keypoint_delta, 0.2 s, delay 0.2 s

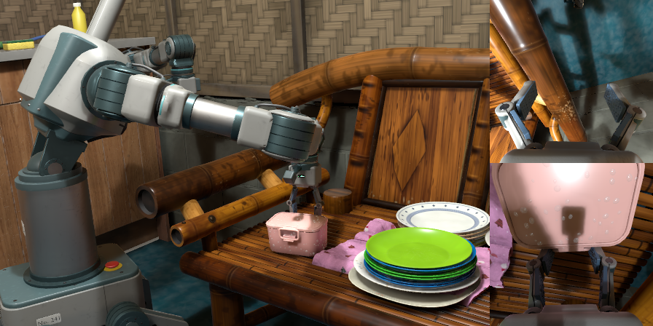R 118 511 1383, -4 100 -8, -89 0 45, 52. L -189 297 1644, 0 100 0, -48 0 88, 96. Base. Camera 577, -2 25 97, 100 7 0

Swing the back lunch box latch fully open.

R485499469524495568540495560 L500500500 B500500500
